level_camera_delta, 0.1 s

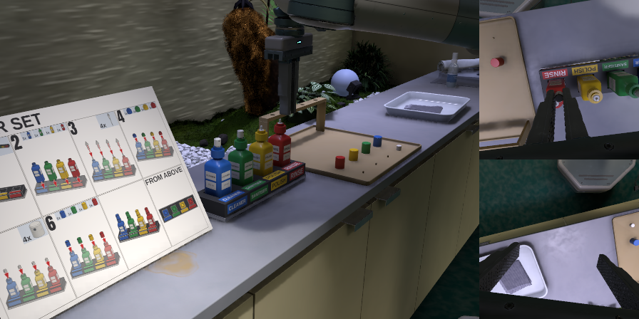R 665 149 1607, 0 100 0, -86 0 -52, 128. L 113 276 1177, 1 100 1, -60 1 -80, 13. Base. Camera 458, 0 32 95, 100 -1 0

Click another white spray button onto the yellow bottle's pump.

R500500500 L451485468499500501487 B500500500
